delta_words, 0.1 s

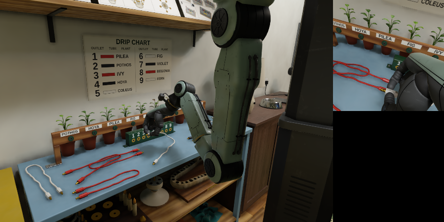R -72 371 868, -27 92 -30, -60 9 80, 0, tips 20 44 128, 24 69 130, 8 55 76, -14 52 67. Base. Camera 1263, 0 28 96, 100 -1 0

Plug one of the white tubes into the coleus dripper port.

R right 5 up 16 away 17 tipaway 1 cw 9t504518490i504483489m500500500r500499500
